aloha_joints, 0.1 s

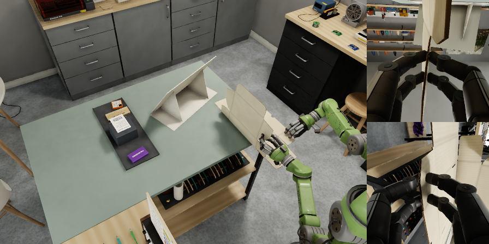R joints 26 36 13 36 103 -129 -58, 604 -227 876, 11 85 -52, 7 52 85, 0, tips 19 -10 145, 18 4 145, -18 5 145, -18 -9 146. L joints -39 -15 38 69 -80 -51 15, 612 -15 977, 100 8 6, -7 100 -1, 0, tips 18 6 144, 18 -6 146, -18 -8 146, -18 4 144. Torso joints 705. Base. Camera 69 789 2075, 57 -35 -75, -51 -86 1
[-0.689, -0.259, 0.666, 1.197, -1.392, -0.890, 0.267, 0.00, 0.018, 0.006, 0.144, 0.018, -0.006, 0.146, -0.018, -0.008, 0.146, -0.018, 0.004, 0.144, 0.453, 0.626, 0.223, 0.636, 1.789, -2.253, -1.006, 0.00, 0.019, -0.010, 0.145, 0.018, 0.004, 0.145, -0.018, 0.005, 0.145, -0.018, -0.009, 0.146, 0.705, 0.000, 0.000, 0.000]

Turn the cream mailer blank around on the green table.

[-0.696, -0.244, 0.648, 1.205, -1.368, -0.959, 0.357, 0.00, 0.019, 0.006, 0.144, 0.018, -0.006, 0.147, -0.018, -0.008, 0.147, -0.018, 0.003, 0.144, 0.450, 0.620, 0.228, 0.644, 1.781, -2.251, -1.001, 0.00, 0.019, 0.012, 0.133, 0.018, -0.030, 0.121, -0.018, -0.028, 0.122, -0.018, 0.029, 0.119, 0.705, 0.000, 0.000, 0.000]
